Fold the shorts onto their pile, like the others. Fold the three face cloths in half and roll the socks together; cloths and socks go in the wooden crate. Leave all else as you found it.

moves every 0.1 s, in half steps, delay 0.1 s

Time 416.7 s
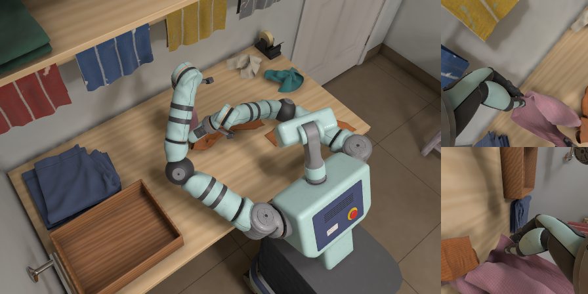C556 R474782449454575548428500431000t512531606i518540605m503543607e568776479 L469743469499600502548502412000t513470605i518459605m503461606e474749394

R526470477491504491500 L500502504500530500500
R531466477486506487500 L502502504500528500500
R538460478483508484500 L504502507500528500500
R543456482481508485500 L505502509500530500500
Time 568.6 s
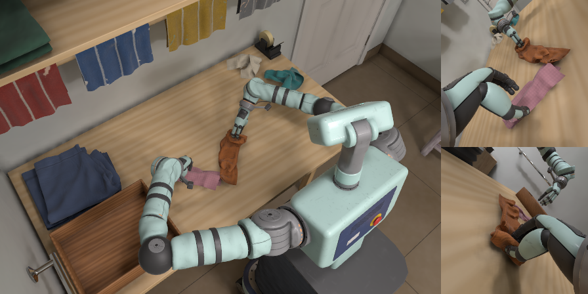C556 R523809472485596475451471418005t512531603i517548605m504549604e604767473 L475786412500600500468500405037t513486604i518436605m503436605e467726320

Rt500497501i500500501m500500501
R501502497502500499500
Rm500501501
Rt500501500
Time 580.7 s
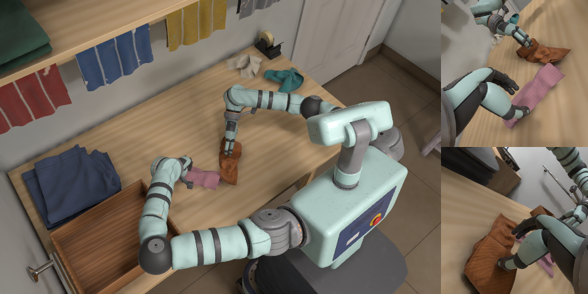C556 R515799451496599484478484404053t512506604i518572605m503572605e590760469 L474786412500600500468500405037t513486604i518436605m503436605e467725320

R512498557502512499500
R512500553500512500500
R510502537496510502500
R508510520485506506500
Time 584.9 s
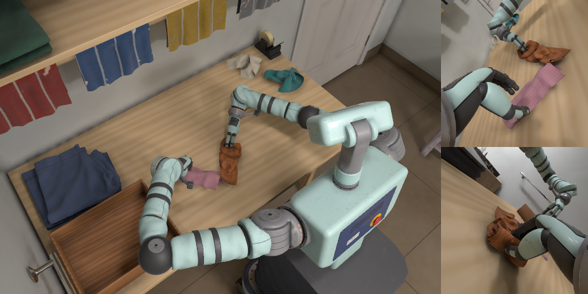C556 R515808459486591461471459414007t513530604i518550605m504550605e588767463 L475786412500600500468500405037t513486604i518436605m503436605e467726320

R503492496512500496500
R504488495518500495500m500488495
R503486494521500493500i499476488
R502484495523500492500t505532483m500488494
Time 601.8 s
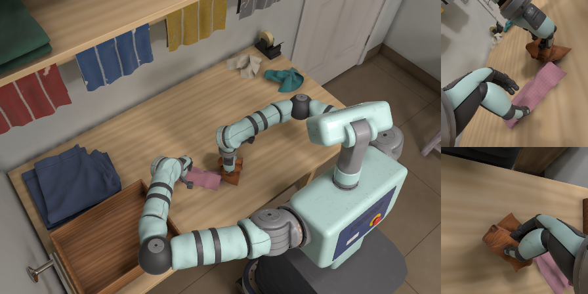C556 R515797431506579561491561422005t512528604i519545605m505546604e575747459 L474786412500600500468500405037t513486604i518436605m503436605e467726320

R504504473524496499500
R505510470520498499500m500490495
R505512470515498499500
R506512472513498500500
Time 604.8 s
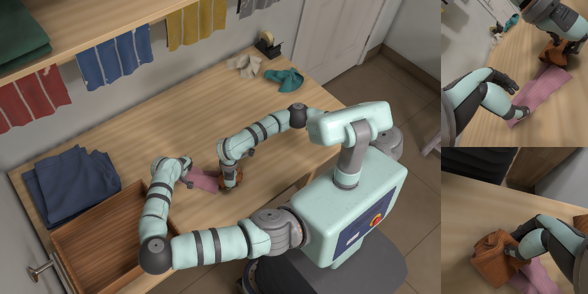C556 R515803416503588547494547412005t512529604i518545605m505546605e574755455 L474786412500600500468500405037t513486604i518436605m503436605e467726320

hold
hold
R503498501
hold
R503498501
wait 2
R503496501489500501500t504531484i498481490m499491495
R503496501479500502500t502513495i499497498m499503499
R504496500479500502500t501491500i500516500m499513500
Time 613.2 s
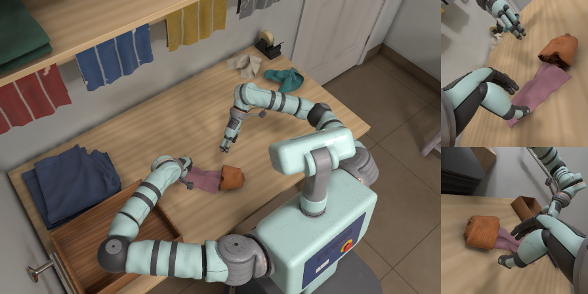C556 R514783442493599488447486416045t513511605i518568605m503568605e596764464 L474785412500600500468500405037t513486604i518436605m503436605e440733322

Re491520521 Le493524504
Re491520521 Le493524504
R503496496e490520519 L502496499e494524505
R502498499e490518516 L502498499e494522505
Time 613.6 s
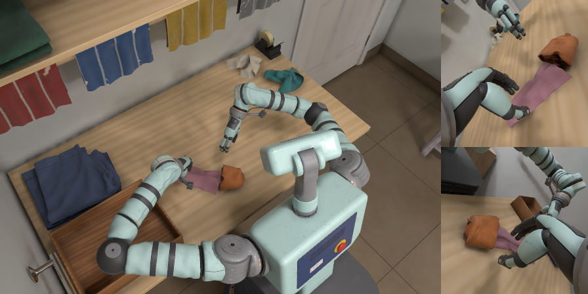C556 R514783442493599488447486416045t513511605i518568605m503568605e595768468 L474785412500600500468500405037t513486604i518436605m503436605e438738322

Re490514512 L502498499e494518505
R502498499 Le496514505
hold
hold
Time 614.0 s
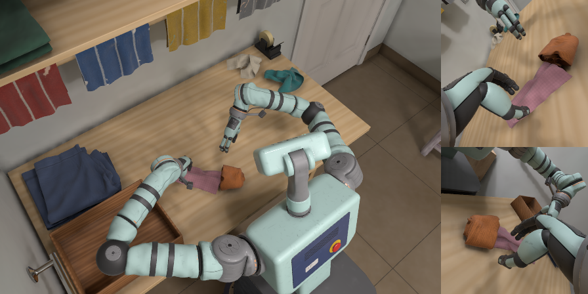C556 R514783442493599488447486416045t513511605i518568605m503568605e593771471 L474786412500600500468500405037t513486604i518436605m503436605e437741322

hold
hold
hold
R480500501500504500500t500501500i500498500m500499500 L495498496500498500500t500498500i500502500m500501500
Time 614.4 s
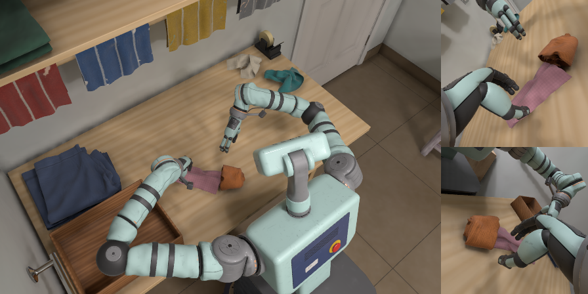C556 R514783442493599488447486416045t513511605i518568605m503568605e593772472 L474785412500600500468500405037t513486604i518436605m503436605e437741322

R460502505498508501500t500505500i500495500m500495500 L488496490500494500500t500495500i500505500m500505500
R446502505499510503500i500495500 L482496487500492500500
R441504504499512503500t500505500i500495500m500495500 L482496487500492500500t499495500i500505500m500505500
R433506501499514503500t500504500i500496500m500496500 L479496486500490500500t499496500i500504500m500504500
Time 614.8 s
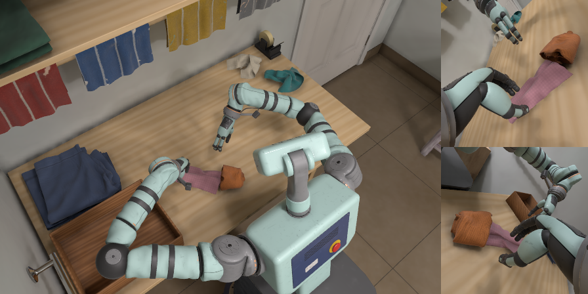C556 R506784443492599488444485419038t513514605i518564605m503564605e587772470 L472785410500600500471500404029t513482605i517440605m503440605e437741320

R429506499499516503500t500508499i500495500 L479496486500490500500t500498500i500501500m500501500
R427508495499518503500t500501500i500499500 L476496485500488500500t501492498i500506499m500503499
R425512490499518503500t500507498i500495499m500497499 L476496483498488501500t500498500i500501500m500501500
R425514485497514504500t500498500i500501500m500500501 L478496484498490501500t500493499i500504499m500502500
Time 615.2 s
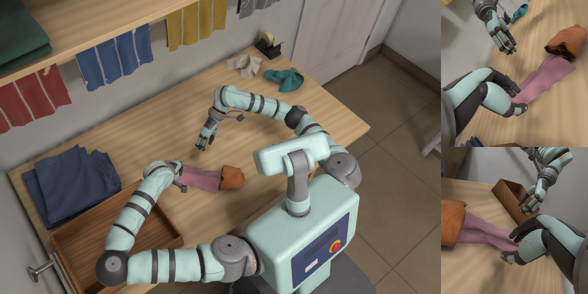C556 R490786443490599487435484426028t513520604i518559605m503561605e576772466 L466785407500600500479500402021t513478604i517444605m503443605e438740315

R427514482498512505500m500501500 L478496484500492500500t501486496i500509497m500505499
R431516480500510504500 L479498486500492500500t500502500i500498500m500500501
R433518476500510504500 L479498486500492500500
R440518475499510503500 L483496489500494500500i500494502m500498501
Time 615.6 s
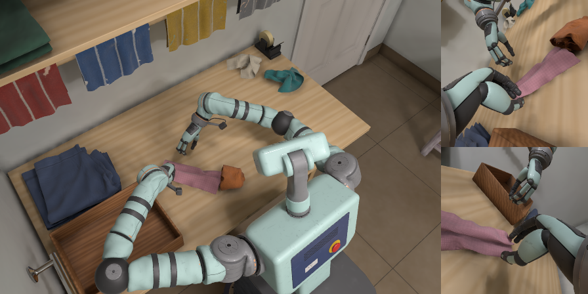C556 R473790439487598487429482432029t513519604i518560605m503561605e563772459 L461785404500600500486500401007t513468602i518451603m503447605e439738310

R447518476499508503500 L486496490501494502500m500499500
R454516477500506504500 L488496490
R463512481500506504500 L492496493500496500500
R480506488 L495498496
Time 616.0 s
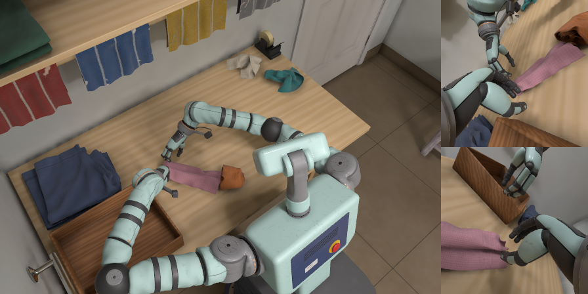C556 R460794434485598487425480437030t513518604i518560605m503561605e553773452 L457785402500600500490500400020t513477604i518444605m503445606e441738306

hold
L504496500
hold
hold
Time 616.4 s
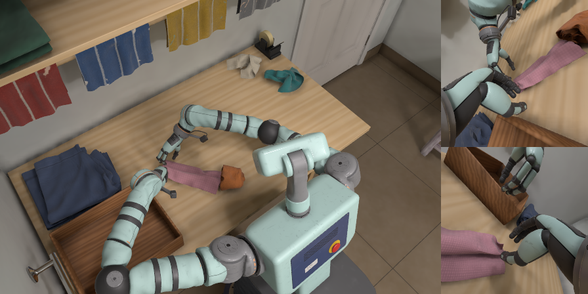C556 R457796433484598487424479438030t513518604i518560605m503561605e551773450 L456785401500600500492500400020t513477604i518445605m503444605e441737305

hold
R504496498
hold
R504496498
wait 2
R491502491503498496500t500504500i500496500m500496500
R478508484507496492500
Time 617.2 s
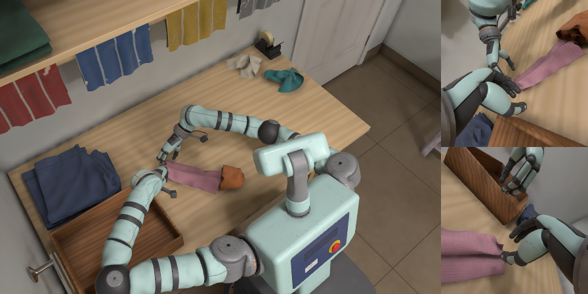C556 R457796432484598487424480438030t513518604i518560605m503561605e551773450 L456785401500600500492500400020t513477604i518445605m503444605e441737305

R475516482511494487500t500504500i500495500m500496500
R477522483513494486500t500504500m500496500
R487526489511496487500t500502500m500499500
R497528495511498490500t501513497i500491498m500496499
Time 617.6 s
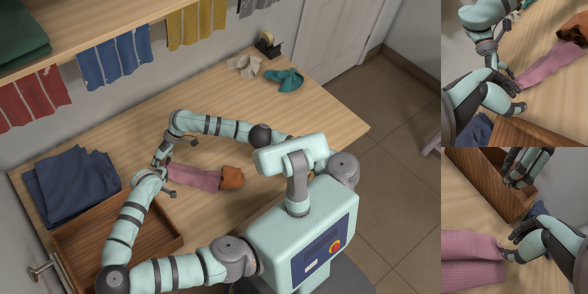C556 R451801429494600494426492433020t513523604i518555605m503556605e542767440 L456785401500600500492500400020t513477604i518445605m503444605e441737305

R504528498508500494500t500501500i500499500m500499500
R504526498506500495500t501510497i500493498m500496499
R505514497t499495502i500504501m500500501
hold
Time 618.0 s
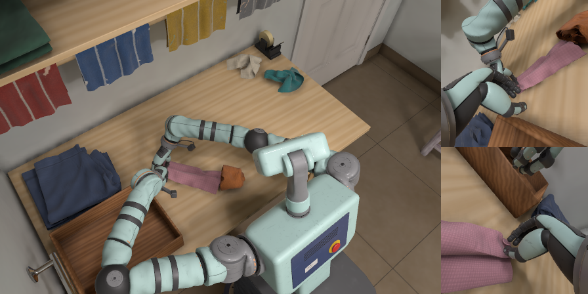C556 R450807429500600499426500432008t514531603i518549604m503553604e538765434 L456785401500600500492500400020t513477604i518445605m503444605e441738306

Rt499494502
hold
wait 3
R508496498
hold
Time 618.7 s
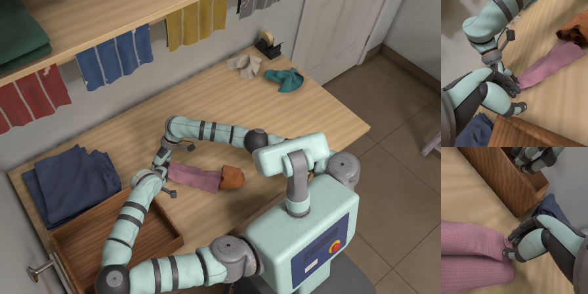C556 R451807429500600500426500433017t513525605i518554605m503554605e538766434 L456785401500600500492500400020t513477604i518445605m503444605e441738306

hold
hold
R506498499t500506500i500495500m500495500
R507500501
Rt500506500i500495500m500494500
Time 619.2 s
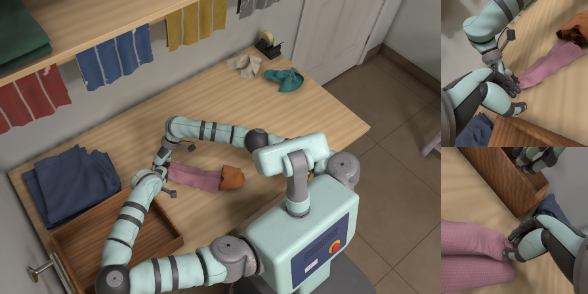C556 R451808429500600500426500433015t513526605i518553605m503553605e538766435 L456785401500600500492500400020t513477604i518445605m503444605e441737306

Rt500506500i500495500m500494500
Rt500506500i500495500m500494500
Rt500506500i500494500m500494500
Rt500506499i500494499m500494499
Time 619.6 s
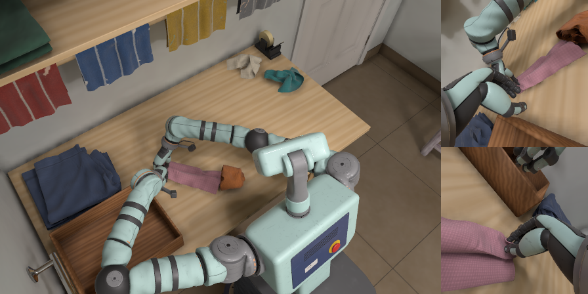C556 R451808429500600499426500433001t513533605i518547606m503545606e539766435 L456785401500600500492500400020t513477604i518445605m503444605e441737306

Rt500508499i500492498m500493499
Rt500505498i500495498m500497498
Rt502518494i498489496m501493496
Rt503533485i497480491m502487493
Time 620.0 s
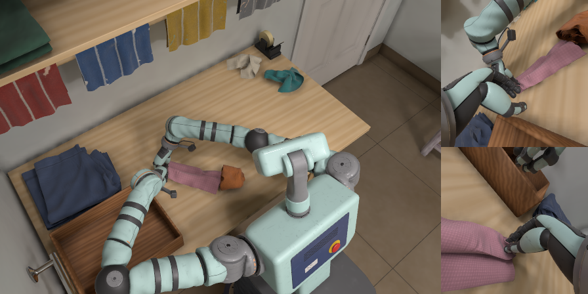C556 R451808429500600500426500433000t513532606i519544606m503543607e539766435 L456785401500600500492500400020t513477604i518445605m503444605e441738306

R505486497499500503500t505541478i497475487m502485492
R505476497497500504500t505536479i497475486
R507468496497500506500
R506464499495502507500
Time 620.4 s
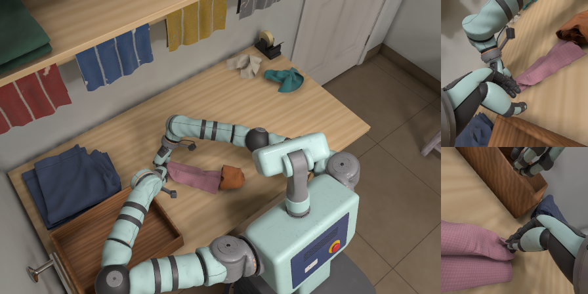C556 R451806429499600499426498432000t512540604i518542605m504536603e539766436 L456785401500600500492500400020t513477604i518445605m503444605e441738306

R508464503493502508500
R508462503492500506500t506534480
R509464509494500505500
R510466511496500505500m501492495
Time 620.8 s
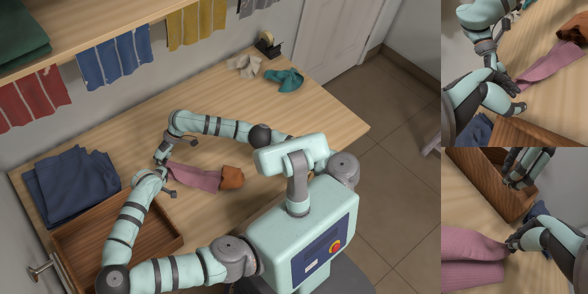C556 R451798429493600494426491433000t512541604i519542605m504536603e542766440 L456785401500600500492500400020t513477604i518445605m503444605e441738306

R512470514496500505500
R511476512496500505500t507526483
R508486507t507523485i497482489
hold
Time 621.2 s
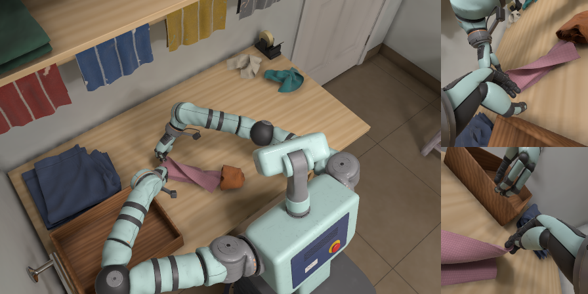C556 R453792432490599491426486434000t511550600i518536603m504533601e544765443 L456785401500600500492500400020t513477604i518445605m503444605e441737306

hold
hold
hold
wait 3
R507490505
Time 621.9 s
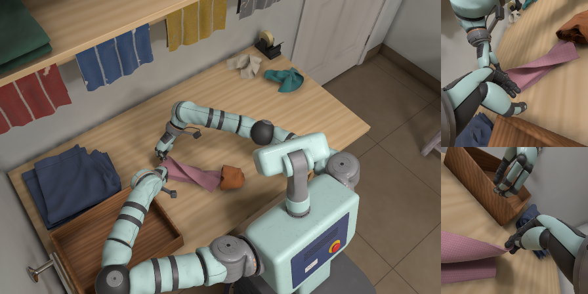C556 R453792432490599491426486434000t511550600i518536603m504533601e544765443 L456785401500600500492500400020t513477604i518445605m503444605e441737306

R511484512499498503500
R514482518
R517480520499498503500
R518480522499498503500
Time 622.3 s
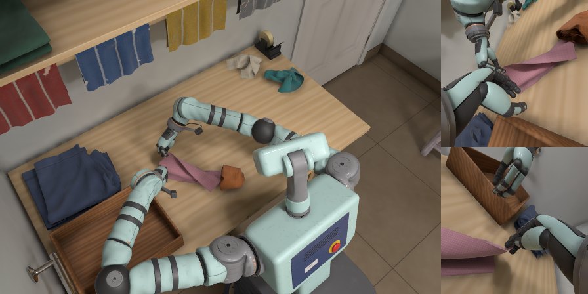C556 R454789435489599490427485433000t511550600i518536603m504533601e545764445 L456785401500600500492500400020t513477604i518445605m503444605e441737306

R519480524496498502500
R521480527496498502500
R524482528497498504500
R523486526
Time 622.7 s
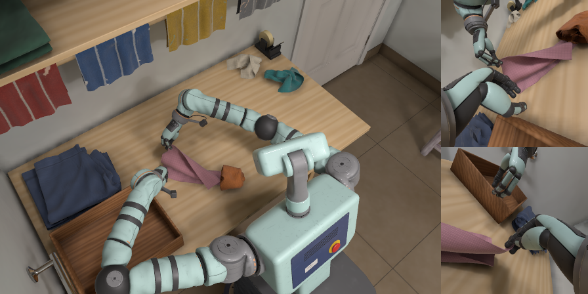C556 R458785441487598488429482432000t511550600i518536603m504533601e547763448 L456785401500600500492500400020t513477604i518445605m503444605e441737305

R521486527498496501500
R522488525498496501500
R521490523498498501500
R519492519498498501500
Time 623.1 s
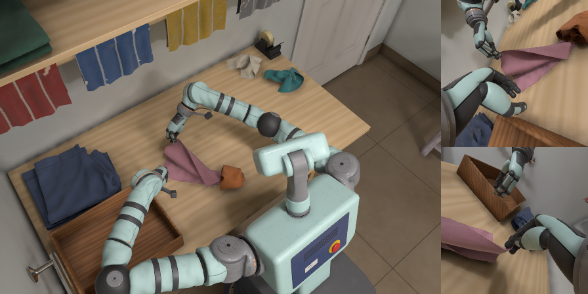C556 R462783447486598486430480431000t511550600i518536603m504533601e550763451 L456785401500600500492500400020t513477604i518445605m503444605e441737305

R515492517499498503500
R512494510
hold
hold
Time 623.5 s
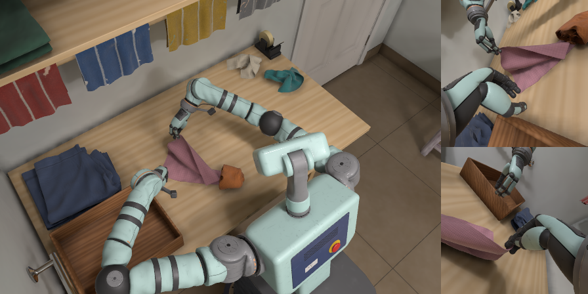C556 R464783450485598485431479430000t511550600i518536603m504533601e552763453 L456785401500600500492500400020t513477604i518445605m503444605e441737305

hold
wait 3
L501498502t500501501i500499500m500499500
L499506512500502500500t500503501i500497500m500497500
L497514524503504501500
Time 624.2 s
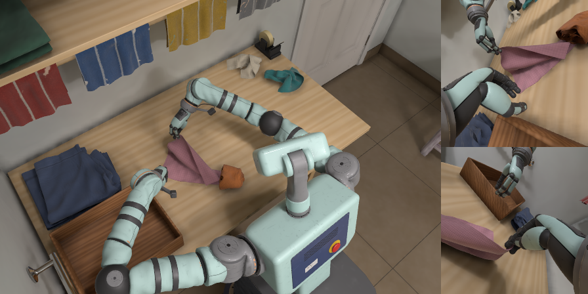C556 R464783450485598486431479430000t511550600i518536603m504533601e552763453 L456785402500600500492500400021t513478604i518444605m503444605e441738306

L495520534503506501500t500502500
L495524539503506501500
L495526543504506500500
L496528545504506500500
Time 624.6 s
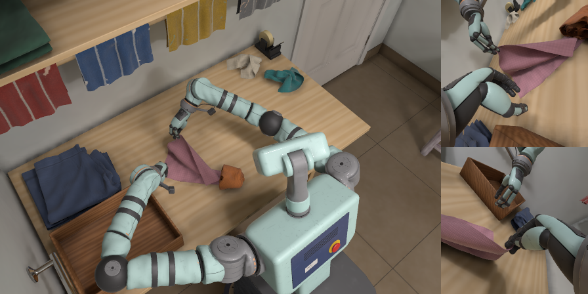C556 R464783450485598486431479430000t511550600i518536603m504533601e552763453 L454791410500600502487502401026t513480605i518442605m503442606e438742312

L500528552504506500500
L500528556504504500500
L504528555505502502500
L506528551505502502500
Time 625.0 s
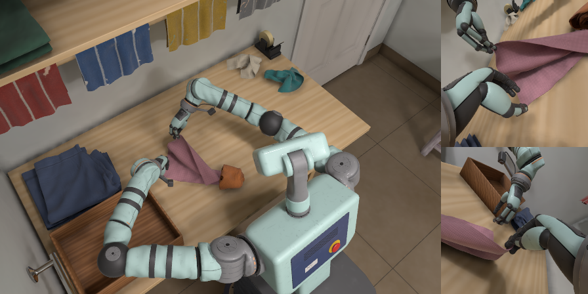C556 R464783450485598486431479430000t511550600i518536603m504533601e552763453 L453798422501600504483505402026t513480605i518442605m503441606e436748323

L507528539503502501500
L507530526503502501500
L506532515
L504530507
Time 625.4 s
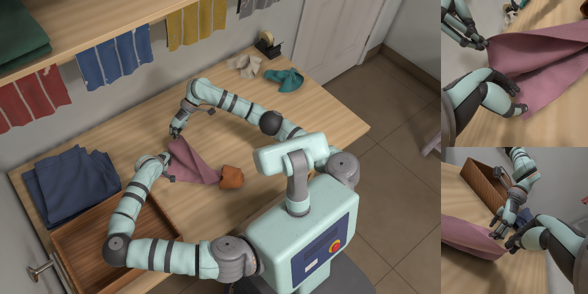C556 R464783450485598486431479430000t511550600i518536603m504533601e552763453 L454805430501600506482507402026t513480605i518442605m503441606e436754332

L504516503
hold
hold
L502496499
L502498499
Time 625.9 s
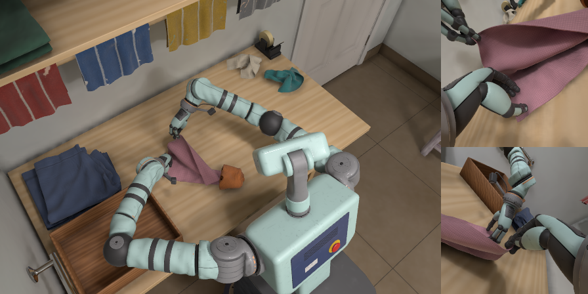C556 R464783450485598486431479430000t511550600i518536603m504533601e552763453 L454809430501600507482507402026t513480605i518442605m503441606e436757333

L502500499
L504502498
hold
hold
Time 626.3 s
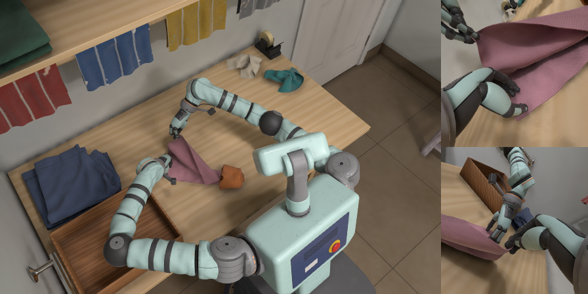C556 R464783450485598486431479430000t511550600i518536603m504533601e552763453 L454810430501600507482507402026t513480605i518442605m503441606e436758333

L503496501
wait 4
R504500500 L502498499502500499500t500505500i500495500m500495500
R504504503 L503500501t500510500i500490500m500490500
R502504504499500498500 L504500503t500515500i500485500m500485500
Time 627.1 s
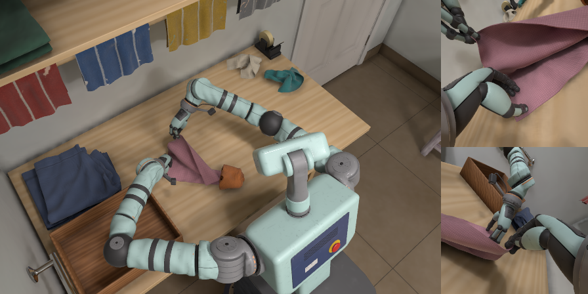C556 R464783451485598486431479430000t511550600i518536603m504533601e552763453 L454810430501600508482508402030t513482605i518439605m503439606e436758333

R502502504 L505500504t500522499i500483500m500483500
R504504503 L505500504497500499500t501528497i500482500m500482500
R504504503 L503500505496500500500t501529493i500487499m500484499
R502504504 L503500505t501522492i500491498
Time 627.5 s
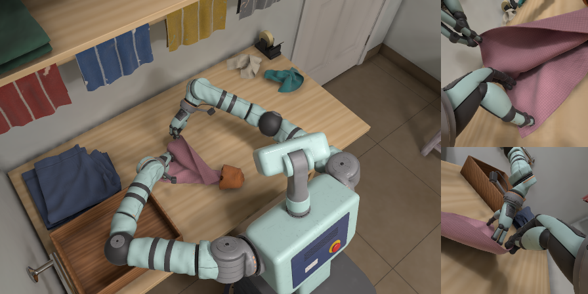C556 R464785452486598485431479430000t511550600i518536603m504533601e551763452 L455810432502600506482506402076t513506604i518417606m503418606e436758334

R504502503 L505498504498500501500t501510496
R503502501 L505496504t500495503m500498500
R504502503 L505496506498500501500t501490505
R504504503 L503496505t499491504
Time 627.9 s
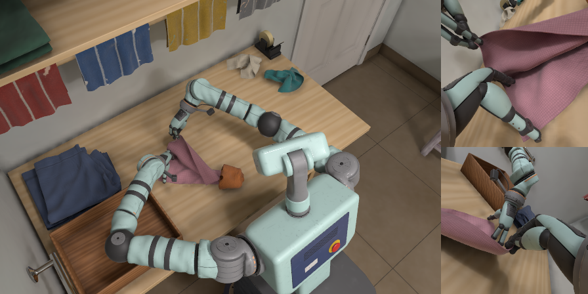C556 R464786453486598485431479430000t511550600i518536603m504533601e550763451 L455810433501600505482505402080t513518600i518415605m503411605e436758336

R504504503 L503496505t499495502
R504504503 L505496504498500501500
R504502503 L505498504
R505502502 L504498507
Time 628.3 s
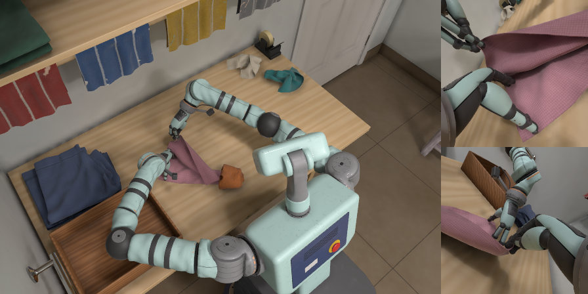C556 R463788454486598485431479430000t511550600i518536603m504533601e550763451 L455810434501600503482503402080t513511603i518415605m503410605e436758338

R505504502 L504496507498500501500
R504504503 L505496504
R504502503 L505498504
R504500500 L505498504
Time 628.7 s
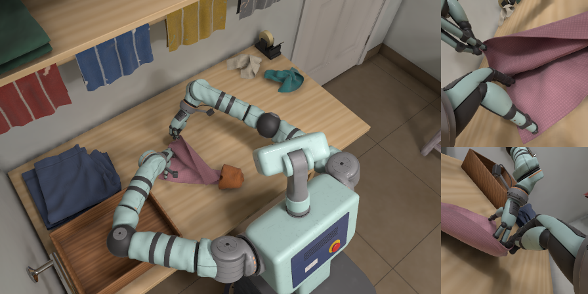C556 R463790455486598485431479430000t511550600i518536603m504533601e549763450 L455810435501600502482502402080t513511603i518415605m503410605e437758340

L505496504
R506498499 L503496505498500501500
L503496505
L505496504
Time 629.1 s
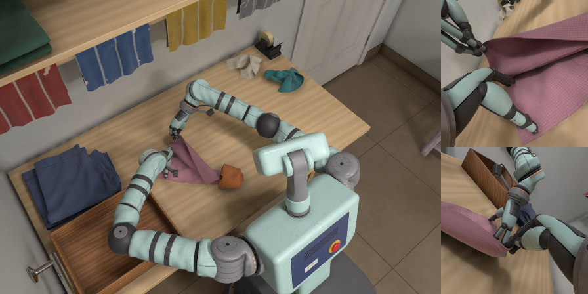C556 R463790455486598485431479430000t511550600i518536603m504533601e549763450 L456811437501600501482501402080t513511603i518415605m503410605e437758341

L505496504
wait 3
L503498501
L503496501t500497501i500501500m500503500
L504492495t500491501i500506500m500509500
